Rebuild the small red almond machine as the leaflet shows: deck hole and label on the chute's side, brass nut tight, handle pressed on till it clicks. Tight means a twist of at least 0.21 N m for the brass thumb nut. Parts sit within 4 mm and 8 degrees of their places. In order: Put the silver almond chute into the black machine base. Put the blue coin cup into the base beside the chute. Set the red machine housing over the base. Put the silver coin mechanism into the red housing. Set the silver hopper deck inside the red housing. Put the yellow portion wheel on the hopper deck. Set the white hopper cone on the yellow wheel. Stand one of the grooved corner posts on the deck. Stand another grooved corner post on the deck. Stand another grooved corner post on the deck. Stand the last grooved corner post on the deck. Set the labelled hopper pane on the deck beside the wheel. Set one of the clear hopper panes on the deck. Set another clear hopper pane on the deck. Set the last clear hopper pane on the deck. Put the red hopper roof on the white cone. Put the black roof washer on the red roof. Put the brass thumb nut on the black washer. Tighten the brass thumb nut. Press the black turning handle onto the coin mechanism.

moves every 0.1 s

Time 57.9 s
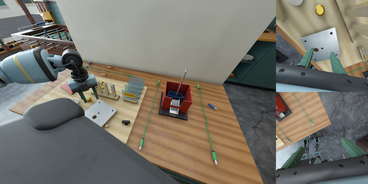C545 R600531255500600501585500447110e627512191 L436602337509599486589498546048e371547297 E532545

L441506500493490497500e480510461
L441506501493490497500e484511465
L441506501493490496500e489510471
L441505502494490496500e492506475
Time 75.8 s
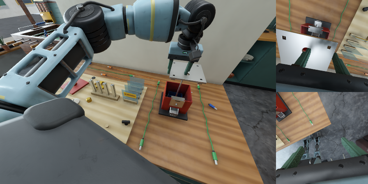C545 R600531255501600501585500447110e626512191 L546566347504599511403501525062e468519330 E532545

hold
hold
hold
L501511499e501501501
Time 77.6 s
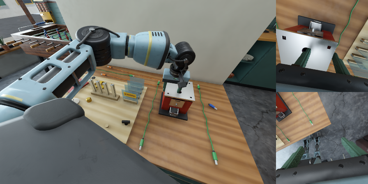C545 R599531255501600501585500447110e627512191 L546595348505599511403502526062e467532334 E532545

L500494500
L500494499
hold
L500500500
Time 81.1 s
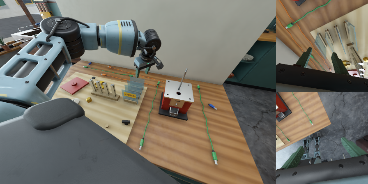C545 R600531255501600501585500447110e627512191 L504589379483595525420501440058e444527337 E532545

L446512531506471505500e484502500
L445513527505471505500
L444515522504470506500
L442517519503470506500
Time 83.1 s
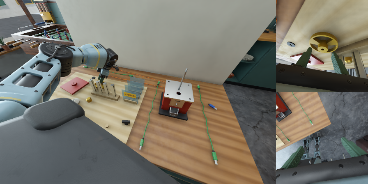C545 R600531255501600501585500447110e627512191 L429618393448584485528501404058e426546337 E532545

L499514500500500501500
L499512500
L500507500
hold
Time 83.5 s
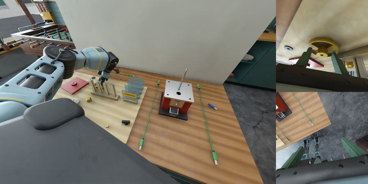C545 R600531255501600501585500447110e627512191 L429622393447583485528501404058e427548337 E532545

hold
L500500500500500500460
L500500500500500500460
L500500500500500500460
L500500500500500500461
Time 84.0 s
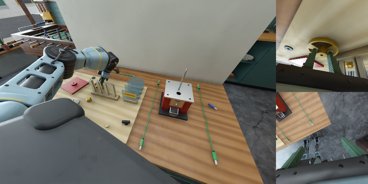C545 R600531255501600501585500447110e627512191 L429622393447583485528501404032e427548337 E532545

hold
hold
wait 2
L500494500e500493500
L501486501
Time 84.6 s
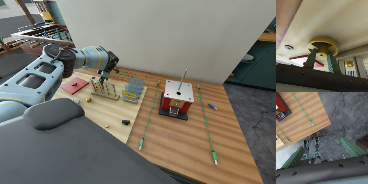C545 R600531255501600501585500447110e627512191 L429620393447583485528501404031e427547337 E532545

L509476510500502500500
L519468516500506500500
L532460509500514500500
L539456497500520500500
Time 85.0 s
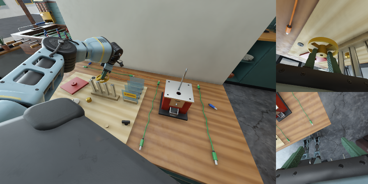C545 R600531255501600501585500447110e626512191 L439605397446584493514501401031e431541337 E532545

L542455488500524500500
L544457484500525500500
L546459483500525501500
L547461483499526501500
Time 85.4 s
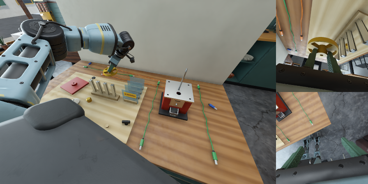C545 R600531255501600501585500447110e627512191 L458587391446583514477502403031e429528336 E532545

L549463483499527500500e508474495
L550465482500527500500
L552466481500528500500
L554469480499529500500
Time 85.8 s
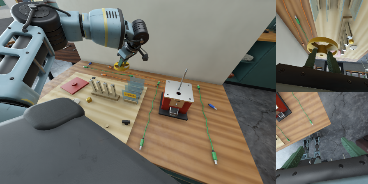C545 R600531255501600501585500447110e627512191 L480573383456583535439501421031e433519334 E532545

L555470480500530500500
L556473480500530500500e520481494
L558476479500531500500
L559478478500531500500
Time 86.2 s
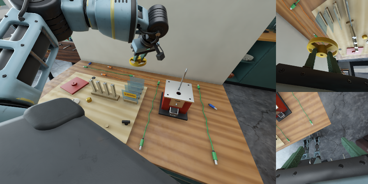C545 R600531255501600501585500447110e627512191 L504561374476583551410501456031e442511331 E532545

L560481477500532499500
L560484477499532499500
L561487476500532500500e524494495
L562490475500533500500e526494494
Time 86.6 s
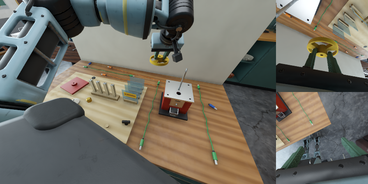C545 R600531255501600501585500447110e627512191 L530554363501582557400500502031e452508329 E532545

L564492473500533499500
L562496474500532499500
L552503478500528500500
L538508484500521500500
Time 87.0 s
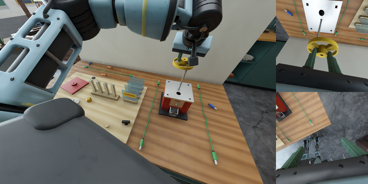C545 R600531255501600501585500447110e626512191 L554554353525583551410500544031e463509328 E532545

L520507491500511499500
L506503498
L500501500
hold
hold
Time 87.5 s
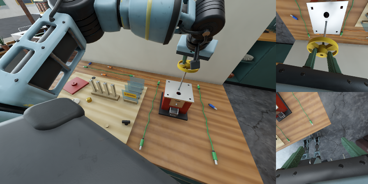C545 R600531255501600501585500447110e627512191 L558555352529582549413500550031e466511328 E532545

hold
hold
L499500501
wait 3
L500502500499501500500
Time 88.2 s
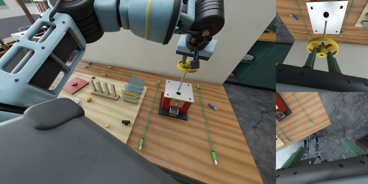C545 R600531255501600501585500447110e627512191 L558555352529582549413500550031e465511328 E532545

L500505500
L500507500
L500508500
hold
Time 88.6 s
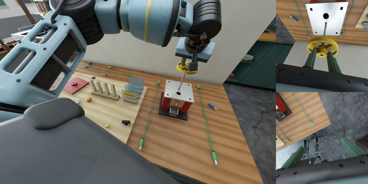C545 R600531255501600501585500447110e627512191 L558557352529583548414501550031e465512329 E532545

L500502500
hold
hold
L500513500
L500527500
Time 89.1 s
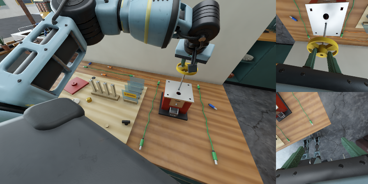C545 R600531255501600501585500447110e627512191 L558560352529583548414501550031e465513329 E532545

L500536500e503512504
L500537500
L500538500
L500539500
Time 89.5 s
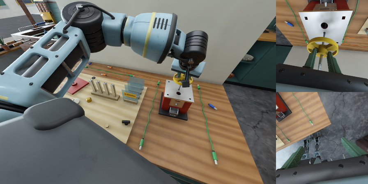C545 R600531255501600501585500447110e627512191 L558576352529583548414501550031e466520331 E532545

L500536500
L499533500
L500524500
L500515500500500501515
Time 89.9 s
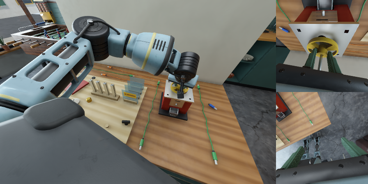C545 R600531255501600501585500447110e627512191 L558590353529583548414501550031e468527333 E532545

L500506500
L500502499500500500500
hold
hold
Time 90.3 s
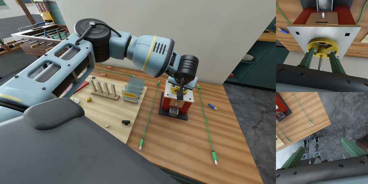C545 R600531255501600501585500447110e627512191 L558591353528583549413500550046e468528333 E532545

hold
L498495497
L496490494e497491499
L495486493e496487498
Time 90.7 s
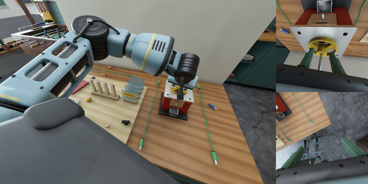C545 R600531255501600501585500447110e627512191 L557589351528583548414500550046e467526332 E532545

L493486493500499500534
L481491496500497500500
L466498500500495500500
L450501503500494500500
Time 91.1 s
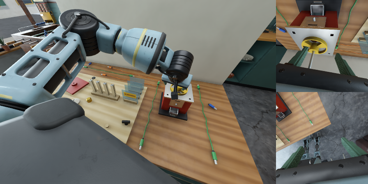C545 R600532255500600501585500447110e626512191 L546586350526583550411500546080e461523334 E532545

L441501503500492500500e451495506
L437501503499491500500e448496503
L437501503499491501500e447498500
L437501505500491501500e445501498
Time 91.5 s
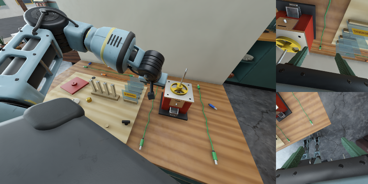C545 R600531255501600501585500447110e627512191 L520586351520583552406501534080e439521335 E532545

L438501508500491501500e444506495
L438503514499491501500e444511491
L440501520500491500500e444511487
L441502523500491500500e447513483
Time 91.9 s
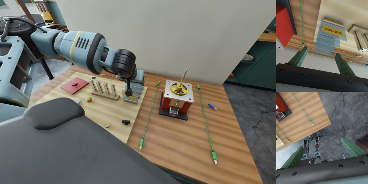C545 R600532255501600501585500447110e627512191 L494588357513583554402501522080e415526331 E532545

L442502524500491501500e450516481
L441501522500491501500e451519477
L440501518500491500500e452522473
L439500514500492500500e453525468
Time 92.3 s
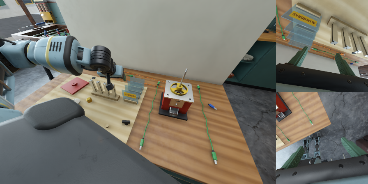C545 R600532255500600501585500447110e627512191 L468588366506583555400501509080e393534321 E532545

L438501510500492501500e456528464
L437501504500492500500
L437501499500492500500
L438501495500492501500e468534453
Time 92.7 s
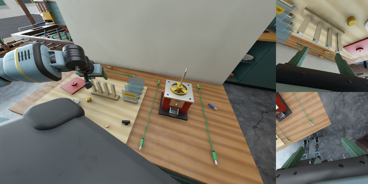C545 R600531255500600501585500447110e627512191 L441588366500583555400501498080e375546303 E532545

L438501491500492501500e475536452
L439501488500492500500e480536450
L440503485500492500500e485532449
L443511481499492501500e489529449
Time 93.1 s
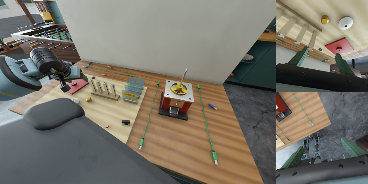C545 R600531255501600501585500447110e627512191 L415590361494584554401502486080e366561281 E532545

L449521481500493500500e494524450
L461538485500494500500e497519456
L475549490500496500500e500514467
L487553495500498501500e501510480
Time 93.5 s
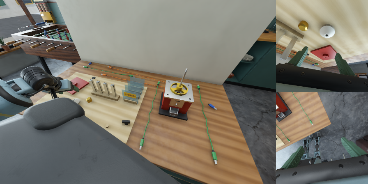C545 R600531255501600501585500447110e627512191 L401607355490584553402502479080e364570263 E532545

L494548498e501507489
L498528499500499500500e501504496
hold
hold
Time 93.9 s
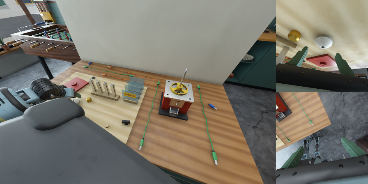C545 R600531255501600501585500447110e627512191 L399617354489584553402501478080e364572260 E532545

hold
hold
hold
L501509499
L501517499
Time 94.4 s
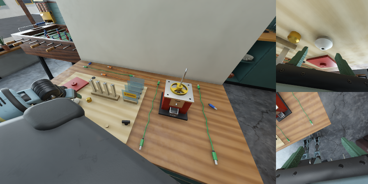C545 R600531255501600501585500447110e627512191 L400620354489584553402501478080e364572260 E532545

L500520499
L500518499e502506498
L500512500
hold
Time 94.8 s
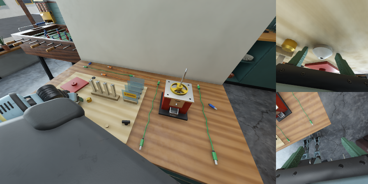C545 R600531255501600501585500447110e627512191 L400626354489584553402501478080e365574260 E532545

hold
L500500499500500500460
L500500499500500500460
L500500500500500500460
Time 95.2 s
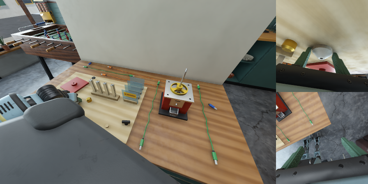C545 R600531255501600501585500447110e627512191 L400626354489584553402501478056e365574260 E532545

L500500500500500500460
L500500500500500500490
L500500500500500500490
L500500500500500500490
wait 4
L500494500
L501486500
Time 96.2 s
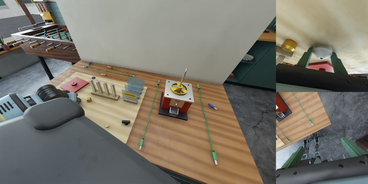C545 R600531255501600501585500447110e627512191 L400625354489584553402501478054e365573259 E532545

L503470501e498494503
L507455503e498493509
L517447507e499490523
L527447511e501486538
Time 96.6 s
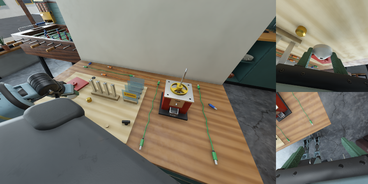C545 R600531255501600501585500447110e627512191 L403608355489584553402501478054e364570264 E532545

L538452515e504479551
L547460517e508470559
L552465517500499500500e513458562
L555469514
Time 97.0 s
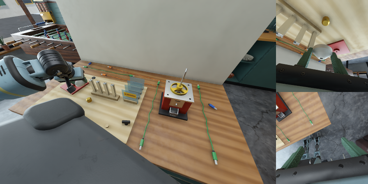C545 R600531255501600501585500447110e627512191 L422590362489584553403501478054e367558288 E532545

L558472509
L560474505
L560476500
L561477497
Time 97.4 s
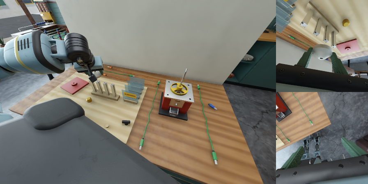C545 R600531255501600501585500447110e627512191 L447578364488584553403501477054e381539311 E532545

L561478494
L561479491500499500500e553462533
L560480486e554462526
L559480484e556463519
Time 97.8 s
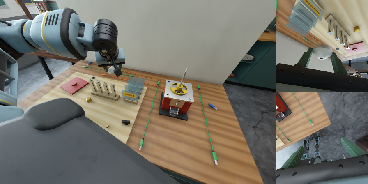C545 R600531255501600501585500447110e627512191 L473569360487584553403501476054e403522325 E532545

L560481483e559466514
L560483485e561472510
L562485489500500499500e561479507
L563488493e563485503
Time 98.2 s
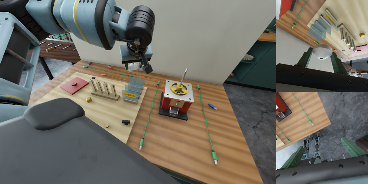C545 R600531255501600501585500447110e627512191 L499561355487584553403501476054e430510330 E532545

L564489496500500500500e565489499
L564491498e565495496
L565491499500500499500e563498492
L564495500e562500487
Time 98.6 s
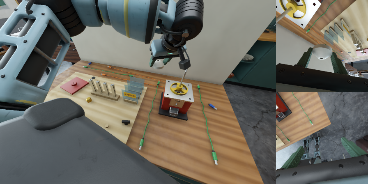C545 R599531255501600501585500447110e626512191 L526557353487584552403500475054e457507328 E532545

L565496500501500499500e563505483
L563498500e562509479
L552503500
L538508501501500500500
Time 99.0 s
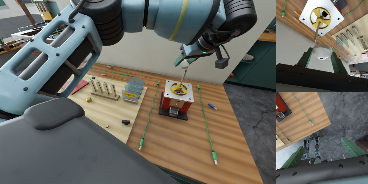C545 R600531255501600501585500447110e626512191 L552556353487584552403501474054e483510320 E532545

L520506502
L506502502
hold
hold
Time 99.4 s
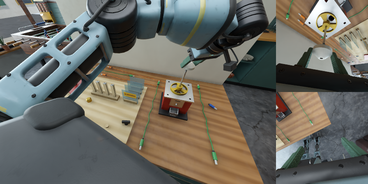C545 R600531255501600501585500447110e627512191 L558558353487584553403501474054e489513317 E532545

hold
hold
L500503500
L499506500
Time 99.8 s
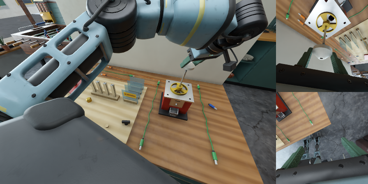C545 R600531255501600501585500447110e627512191 L558558353487584553403501474054e489513317 E532545

L499508501
L500507501
L500505500
hold
